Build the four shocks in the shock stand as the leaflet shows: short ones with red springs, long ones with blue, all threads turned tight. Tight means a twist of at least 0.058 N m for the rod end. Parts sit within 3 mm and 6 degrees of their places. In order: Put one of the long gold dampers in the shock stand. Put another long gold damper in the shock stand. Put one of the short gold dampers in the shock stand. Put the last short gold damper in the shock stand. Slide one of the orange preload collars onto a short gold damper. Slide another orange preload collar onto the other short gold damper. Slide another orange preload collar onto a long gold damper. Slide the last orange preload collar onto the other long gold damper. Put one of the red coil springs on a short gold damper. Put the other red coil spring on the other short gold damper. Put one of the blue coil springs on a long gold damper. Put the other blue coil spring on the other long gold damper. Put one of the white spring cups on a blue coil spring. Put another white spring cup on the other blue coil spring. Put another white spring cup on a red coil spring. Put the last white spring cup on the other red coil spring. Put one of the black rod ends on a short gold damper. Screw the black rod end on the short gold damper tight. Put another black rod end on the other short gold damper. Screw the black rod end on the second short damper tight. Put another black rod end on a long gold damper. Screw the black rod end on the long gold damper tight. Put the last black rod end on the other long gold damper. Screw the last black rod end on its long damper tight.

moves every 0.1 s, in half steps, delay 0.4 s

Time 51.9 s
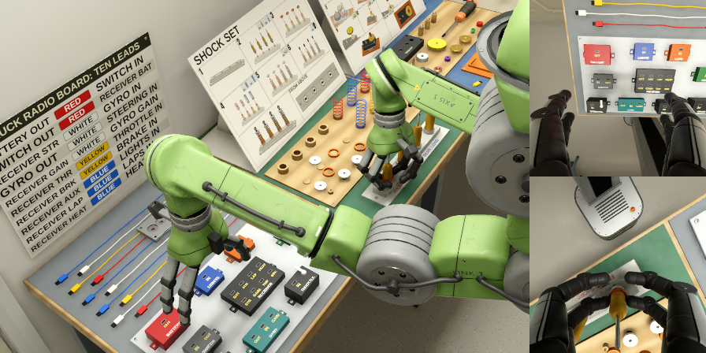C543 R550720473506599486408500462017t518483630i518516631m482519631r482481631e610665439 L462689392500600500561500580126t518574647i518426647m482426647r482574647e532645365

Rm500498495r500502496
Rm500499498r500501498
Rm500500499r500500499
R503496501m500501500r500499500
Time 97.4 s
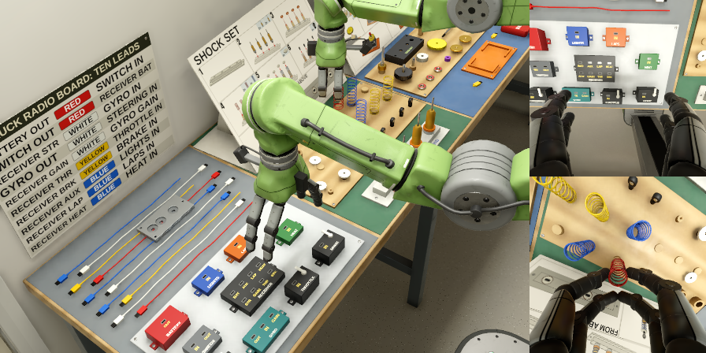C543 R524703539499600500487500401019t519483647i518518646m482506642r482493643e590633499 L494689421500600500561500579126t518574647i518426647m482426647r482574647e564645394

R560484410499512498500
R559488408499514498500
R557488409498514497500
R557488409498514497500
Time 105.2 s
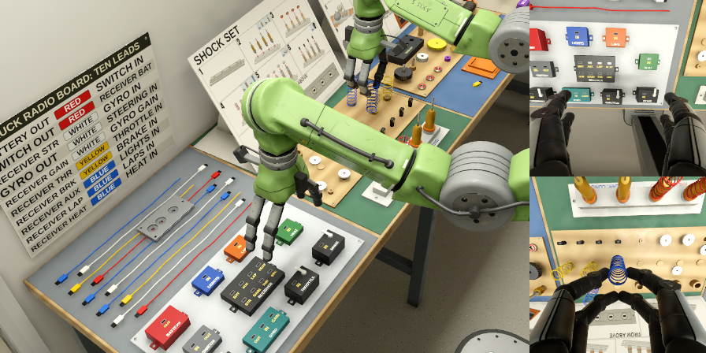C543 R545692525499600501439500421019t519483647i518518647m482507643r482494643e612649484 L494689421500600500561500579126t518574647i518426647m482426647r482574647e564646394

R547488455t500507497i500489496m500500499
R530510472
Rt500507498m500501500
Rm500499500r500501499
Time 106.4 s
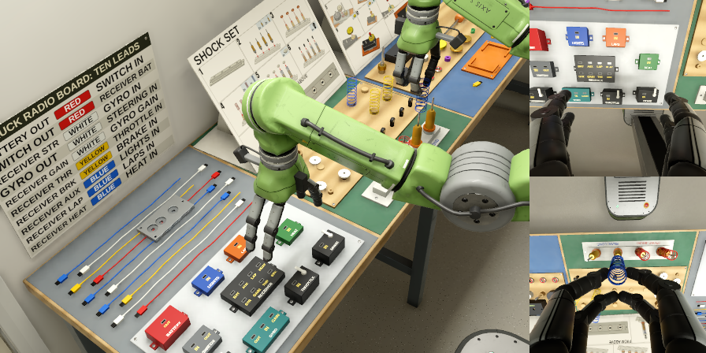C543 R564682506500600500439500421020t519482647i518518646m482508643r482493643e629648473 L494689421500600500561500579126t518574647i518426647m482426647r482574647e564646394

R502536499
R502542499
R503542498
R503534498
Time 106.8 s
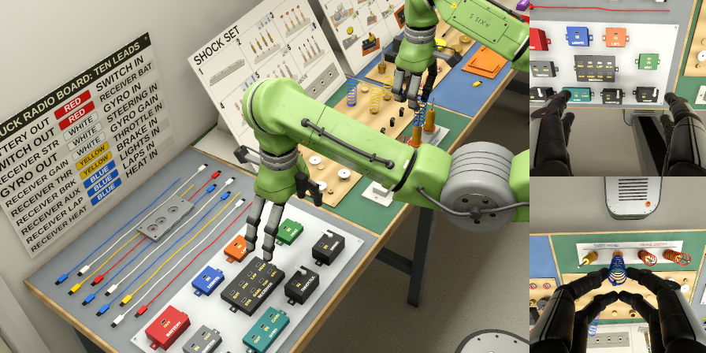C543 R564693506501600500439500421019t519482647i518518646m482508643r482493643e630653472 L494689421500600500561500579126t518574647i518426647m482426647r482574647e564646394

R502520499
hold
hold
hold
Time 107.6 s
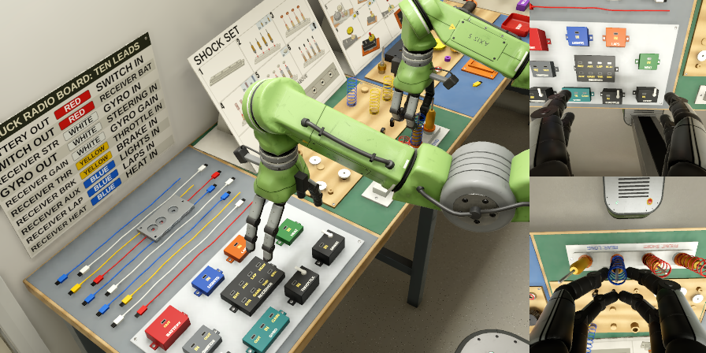C543 R564704506500600500439500421019t519482647i518518646m482508643r482493643e631658472 L494689421500600500561500579126t518574647i518426647m482426647r482574647e564646394

R503494501t500499500i500501500m500502500r500498500
R503472501t500498500i500502500m500503500r500498500
R499446505t500498500i500502500m500503500r500497500
R487426522t500495500i500505500m500508501r500491501
R473426544t500494500i500507500m500513502r500486502
R458458570i500505500m500513503r500486503
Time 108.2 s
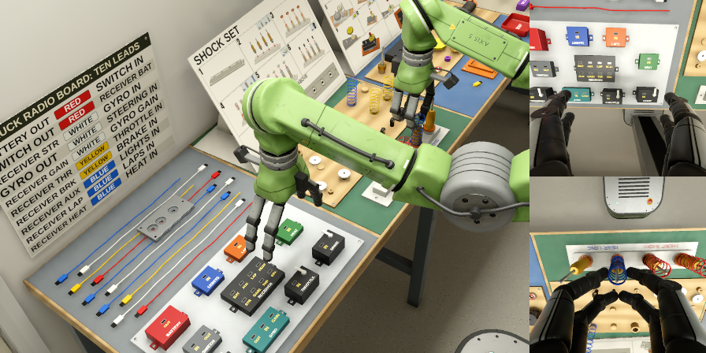C543 R564703506500600500439500421023t519481647i518520647m482509643r482492643e631657472 L494689421500600500561500579126t518574647i518426647m482426647r482574647e564646394

R450498587r500490502
R445524594m500505501
R445532594r500497501
R446534592m500502500
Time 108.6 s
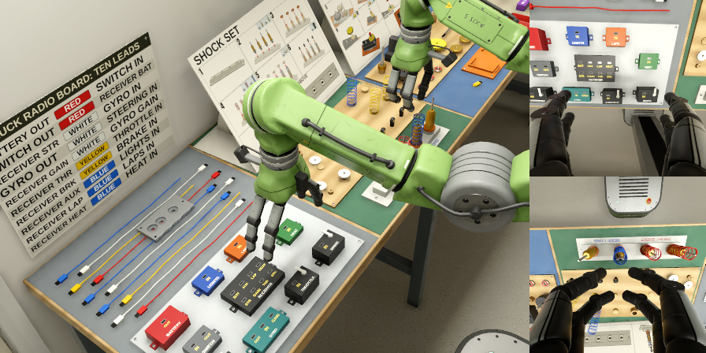C543 R560689512500600500439500421034t519475647i518525647m482518645r482482644e623649478 L494689421500600500561500579126t518574647i518426647m482426647r482574647e564646394

R447534591
R447532591
R449532589
R455528576
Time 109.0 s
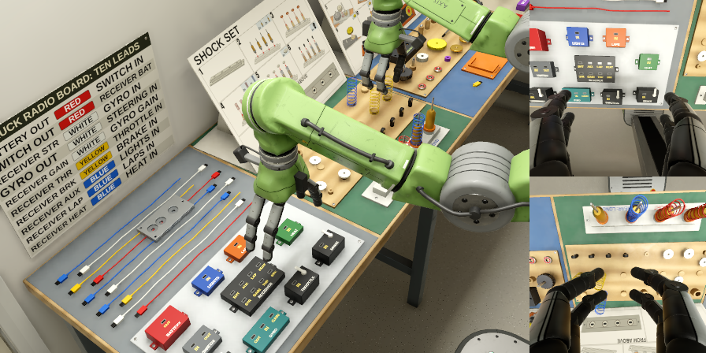C543 R549694531501600499439500421037t519474647i518526647m482525646r482475646e609646491 L494689421500600500561500579126t518574647i518426647m482426647r482574647e564646394

R465522559
R481512530
R495502510
R502500499
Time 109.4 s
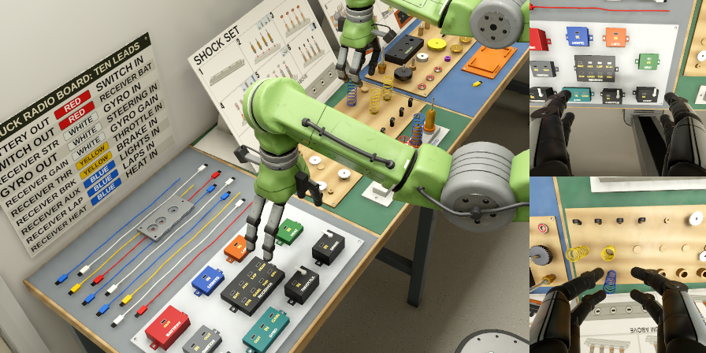C543 R537701550502600499439500421037t519474647i518526647m482526646r482474647e596637504 L494689421500600500561500579126t518574647i518426647m482426647r482574647e564646394

hold
hold
R502516499
R502532499
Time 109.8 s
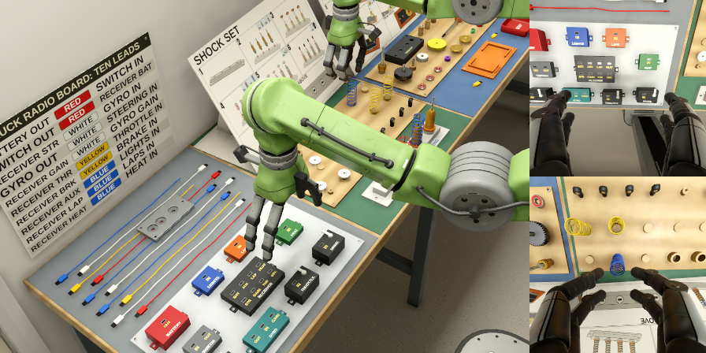C543 R533703556501600500439500421037t519474647i518526647m482526646r482474647e594634507 L494689421500600500561500579126t518574647i518426647m482426647r482574647e564646394

R503538498
R503532498
R503518498
hold
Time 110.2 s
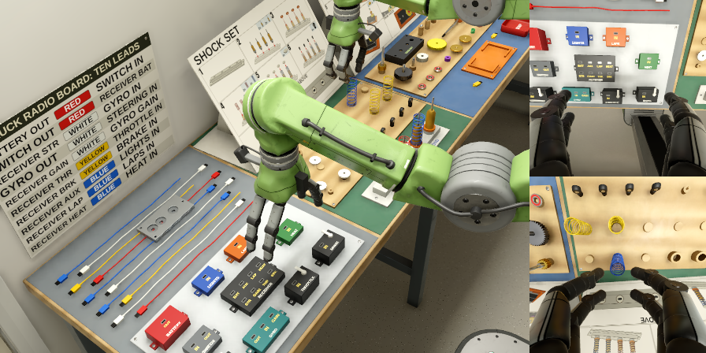C543 R534706556500600500439500421037t519474647i518526647m482526646r482474647e593634507 L494689421500600500561500579126t518574647i518426647m482426647r482574647e564646394

R503498498
hold
hold
hold
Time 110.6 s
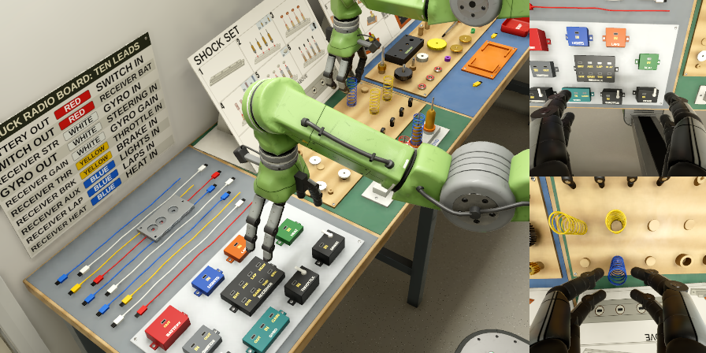C543 R533711556500600500439500421037t519474647i518526647m482526646r482474647e593634508 L494689421500600500561500579126t518574647i518426647m482426647r482574647e564646394

Rt500507500i500494500m500495500r500506500
Rt500511500i500489500m500489500r500511500
Rt500504499i500495499m500496499r500505499
Rt500507498i500489497m500490498r500511497
Rt500501500i500499500m500497500r500503500
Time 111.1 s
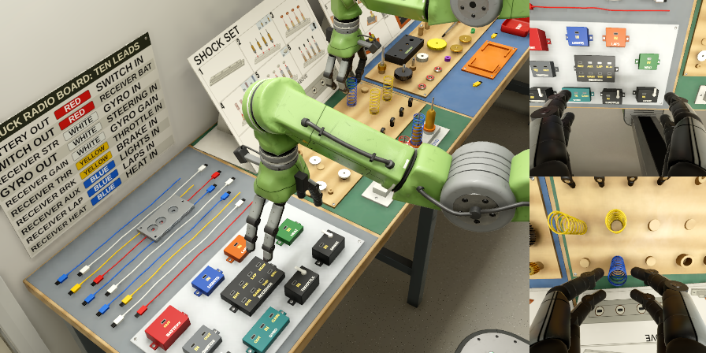C543 R533711556500600500439500421035t519475647i518526647m482526646r482475647e593635508 L494689421500600500561500579126t518574647i518426647m482426647r482574647e564646394

Rt500502500i500498500m500499500r500501500
Rt500505498i500493498m500497499r500503499
Rt500509496i500487495m500491496r500509496
R503492498i500486495r500510496
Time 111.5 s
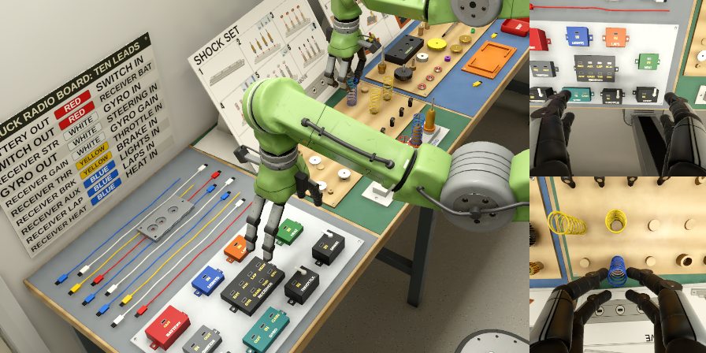C543 R533711556500600500439500421022t519481647i518519646m482516645r482486645e593635508 L494689421500600500561500579126t518574647i518426647m482426647r482574647e564646394

R503484498t500509497i500486495m500492497r500508497
R503474498t500508498i500488496m500498500r500502500
R503466498t500505499i500492498m500504502r500496502
R506448494t500504499i500494498m500506502r500495502e505490497 Le497502502
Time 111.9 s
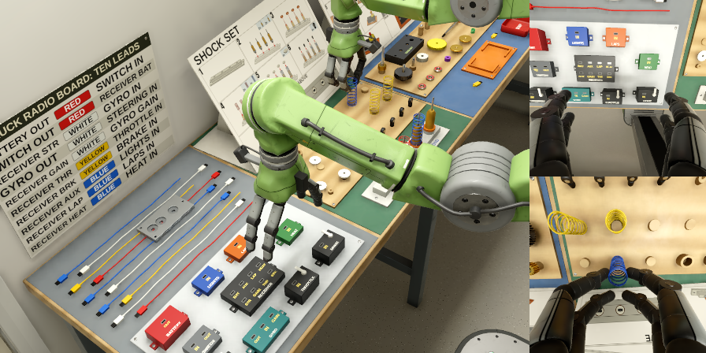C543 R533711556500600500439500421020t519483646i518518646m482510643r482492643e593635508 L494689421500600500561500579126t518574647i518426647m482426647r482574647e564646394

R515428486m500505502
R532418471i500493498m500502501
R556426450t500506498i500491498m500499500r500501500
R574440434t500507498i500490497m500497499r500503499
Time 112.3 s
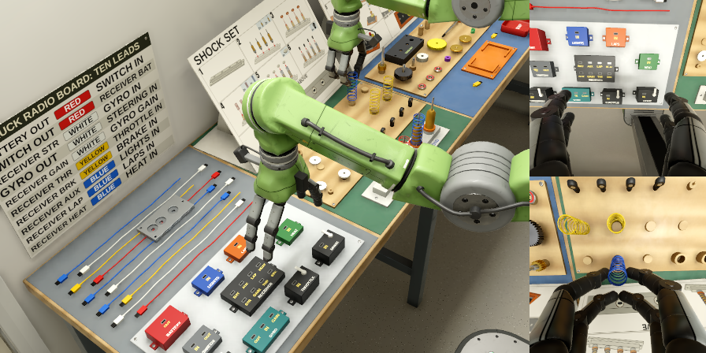C543 R534704555500600500439500421021t519482647i518519646m482511644r482491644e594635507 L494689421500600500561500579126t518574647i518426647m482426647r482574647e564647394

R585456425t500508497i500489496m500496498r500504498
R588466421t500509497i500487496m500495498r500504498
R588470418t500510496i500486495m500495498r500504498
R588472421r500503499
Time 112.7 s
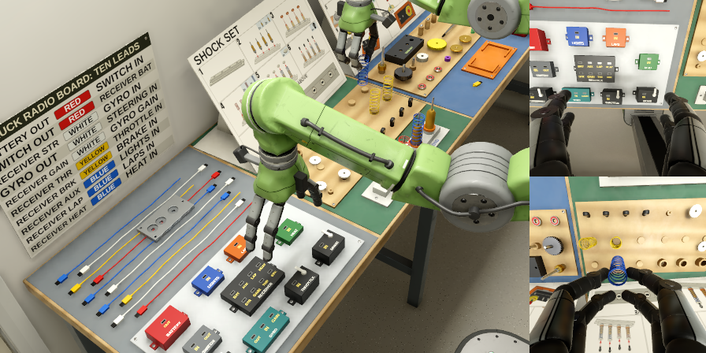C543 R543689547499600501439500421020t519482647i518518647m482512644r482490644e604640499 L494689421500600500561500579126t518574647i518426647m482426647r482574647e564647394

R588472421
R578478429t500509497
R562494444
R539504464
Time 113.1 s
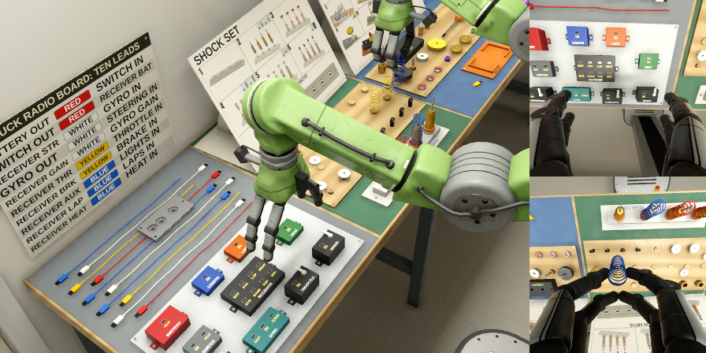C543 R561683531498600501439500421019t519483646i518518646m482508643r482494642e620645485 L494689421500600500561500579126t518574647i518426647m482426647r482574647e564647394

R518506484
Rt500508497i500488496m500501500r500500501
Rt500505499i500493498m500504502r500496502
Rt500504499i500494498m500505502r500495502
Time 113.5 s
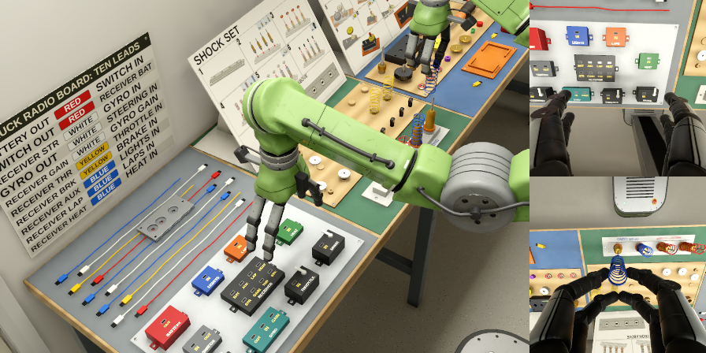C543 R574680520499600501439500421020t519483646i518518646m482508643r482494642e632645476 L494689421500600500561500579126t518574647i518426647m482426647r482574647e564647394

hold
hold
R505500497
hold
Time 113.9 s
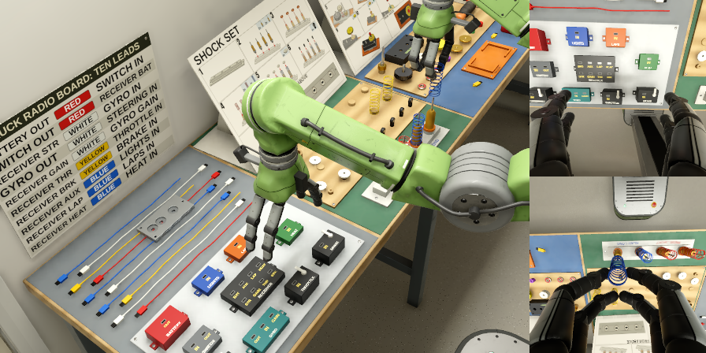C543 R574681519500600500439500421020t519482647i518518647m482511644r482491644e632644475 L494689421500600500561500579126t518574647i518426647m482426647r482574647e564647394

hold
hold
R502522499
R500544500
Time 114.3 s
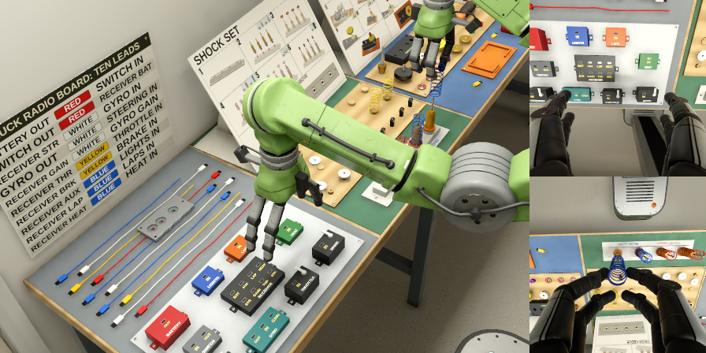C543 R575681519500600500439500421021t519482647i518518647m482512645r482489644e633645475 L494689421500600500561500579126t518574647i518426647m482426647r482574647e564647394

R501556502
R501554502
R501546502
R502538499
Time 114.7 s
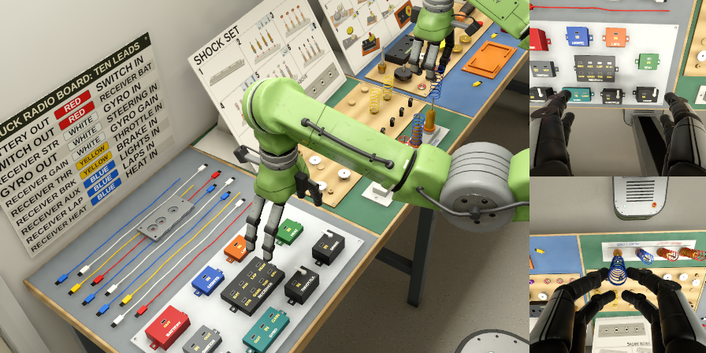C543 R575685519500600500439500421021t519482647i518518647m482513645r482489644e633648475 L494689421500600500561500579126t518574647i518426647m482426647r482574647e564647394

R502538499
R502544496
R502538499
R502528499
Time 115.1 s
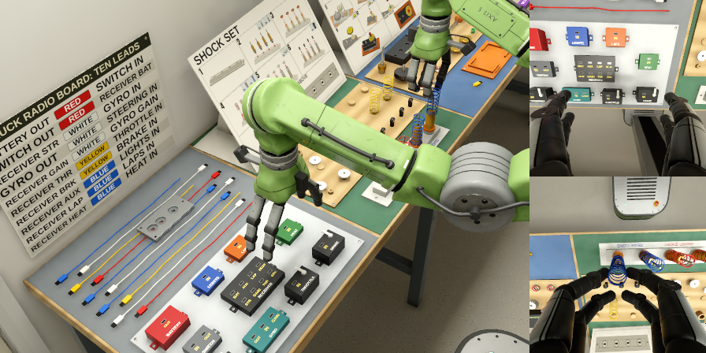C543 R574695520500600500439500421021t519482647i518518647m482513645r482489644e633655475 L494689421500600500561500579126t518574647i518426647m482426647r482574647e564647394

R502514499
R502504499
hold
Re506474494
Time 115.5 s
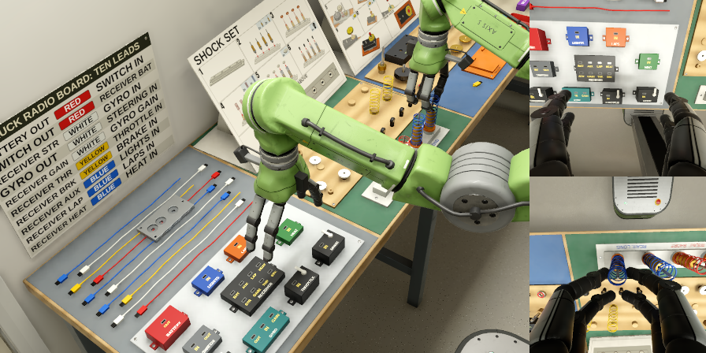C543 R574703519500600500439500421021t519482647i518518647m482513645r482489644e634659474 L494689421500600500561500579126t518574647i518426647m482426647r482574647e564647394

Re506474494
hold
hold
hold
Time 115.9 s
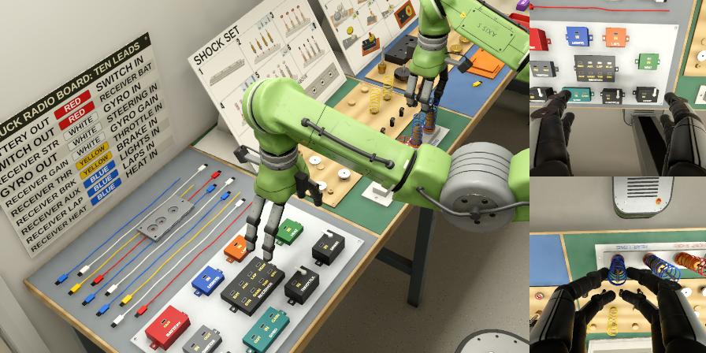C543 R574704519500600500439500421021t519482647i518518647m482513645r482489644e634659474 L494689421500600500561500579126t518574647i518426647m482426647r482574647e564647394

Rt500504499i500496499
Rt500501500i500498500
Rt500499500i500501500
R502494499t500498500i500501500m500502500r500498500
R502476499t500498500i500502500m500503500r500497500
R497452499t500498500i500502500m500504500r500496500
R481432495t500495500i500506500m500507501r500492501
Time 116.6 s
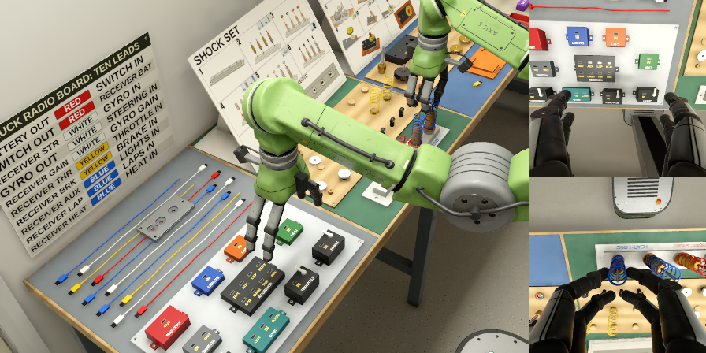C543 R574704519500600500439500421022t519481647i518519647m482513645r482489644e634658474 L494689421500600500561500579126t518574647i518426647m482426647r482574647e564647394

R459426490t500494499m500509501r500489501
R432444485m500508501r500490501
R420474483m500506501r500493501
R440510485498500501500
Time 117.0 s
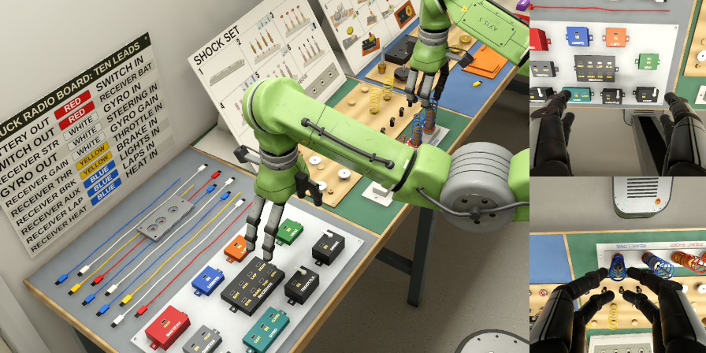C543 R574697519500600500439500421026t519479647i518521647m482516645r482486645e633654475 L494689421500600500561500579126t518574647i518426647m482426647r482574647e564647394

R470532493m500502501
R493528497
Rt500501500
hold
